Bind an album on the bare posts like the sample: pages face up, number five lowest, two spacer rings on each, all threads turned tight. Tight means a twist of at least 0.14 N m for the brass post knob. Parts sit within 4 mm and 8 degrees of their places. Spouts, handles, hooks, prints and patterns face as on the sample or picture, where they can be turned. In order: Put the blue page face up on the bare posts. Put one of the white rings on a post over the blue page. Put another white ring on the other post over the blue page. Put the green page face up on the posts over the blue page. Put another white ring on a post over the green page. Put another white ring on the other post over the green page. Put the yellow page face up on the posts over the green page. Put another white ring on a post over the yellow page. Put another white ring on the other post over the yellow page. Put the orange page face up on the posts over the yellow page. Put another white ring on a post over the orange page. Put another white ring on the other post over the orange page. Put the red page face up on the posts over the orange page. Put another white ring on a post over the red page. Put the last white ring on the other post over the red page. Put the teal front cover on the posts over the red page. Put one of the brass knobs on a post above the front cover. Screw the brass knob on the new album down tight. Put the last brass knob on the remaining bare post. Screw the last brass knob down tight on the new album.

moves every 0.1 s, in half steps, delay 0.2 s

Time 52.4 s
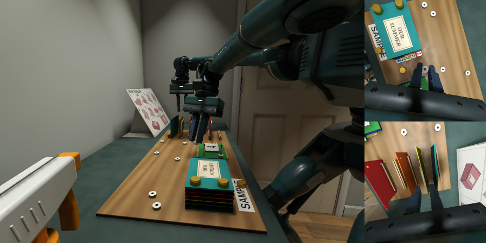C512 R500531452499600500401499514020e564467492 L512543369477592470421501562015e546472316

hold
L500500500
hold
hold
hold
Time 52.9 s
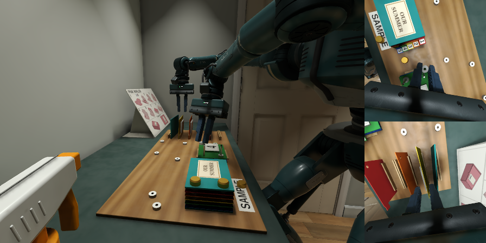C512 R500531452499600500401499514020e564467492 L515544372477592470421501562015e546473318

R500510500 L502500504
R500520500 L506500508
R500538500500498500500 L509502518
R500552500 L511504522
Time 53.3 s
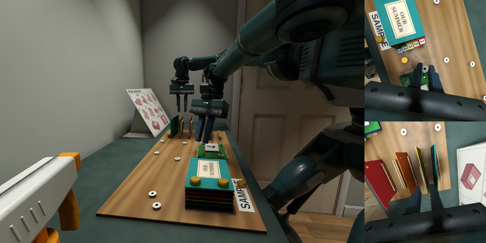C512 R500532452499600500401500514020e563468491 L515544373477592470421501562014e546473319

R502562500 L509506520
R502562500 L506508512
R502550500 L502514506
R500536500500500500480 L500520502
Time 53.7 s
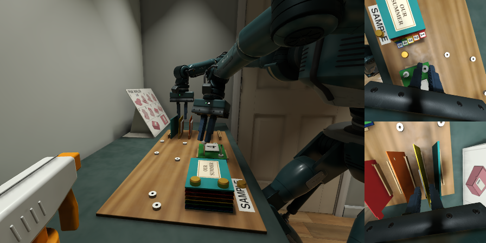C512 R500544452500600500401500514020e562471491 L517545377477592470421501562014e546474323

R500518498 L500532500
L500544500
L500542500
L500530500500500500513
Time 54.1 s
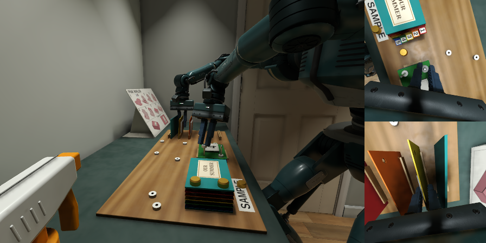C512 R500550452499600500401499514008e561472490 L518551377477592470421501562014e547478324

L500516500
hold
hold
R502496500 L500496500502500502500
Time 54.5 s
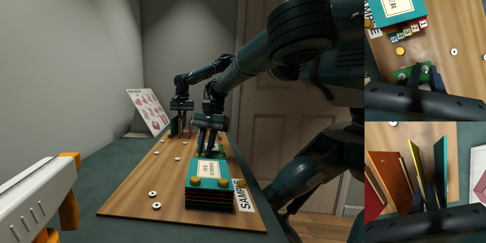C512 R500550452499600500401499514008e561472490 L518556377477592470421501562027e547481324

R502484500 L500476502510500504500
R502466498e504498502 L500452504518500509500e495464462
R502442488498502494500e500478498 L504432508526500513500
R503424476494506486500 L512420512530500515539
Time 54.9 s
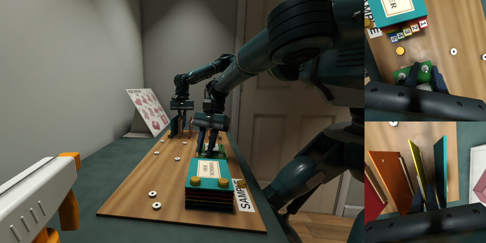C512 R500548452500600500401500514008e562472491 L518553377475593474421496562027e546477320

R501412462493510476500 L520416515534500517500
R501410450491514468500 L527416519534500517500
R508416440489514466500 L531416519534500515500
R516428434487514466500 L533416521534500515500
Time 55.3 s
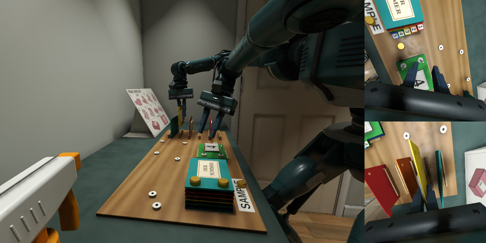C512 R500532446512599495403513519008e556466486 L521536380464593495423473558041e546469308

R530448431487514464500 L531416521534498517500
R542468425489514464500e471490469 L529422519532498517500e509472466
R554488417489514466500e479498477 L526448517530500515500
R562502414487514466500e482508484 L518478512528500513500
